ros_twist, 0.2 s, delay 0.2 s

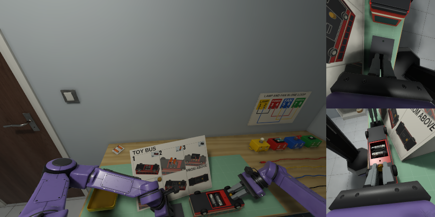R 552 -130 86, -41 63 -66, 83 55 0, 16. L 378 124 31, 22 -33 -92, -84 -55 0, 11. Base. Camera 131 40 720, 79 38 -47, 43 -90 0

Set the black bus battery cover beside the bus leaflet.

right_twist: {linear: {x: 0.000, y: 0.000, z: 0.000}, angular: {x: 0.00, y: 0.00, z: 0.00}}
right_gripper: {position: 0.000}
left_twist: {linear: {x: 0.003, y: -0.002, z: -0.001}, angular: {x: 0.00, y: 0.00, z: 0.00}}
left_gripper: {position: 0.026}
cmd_vel: {linear: {x: 0.000, y: 0.000}, angular: {z: 0.00}}
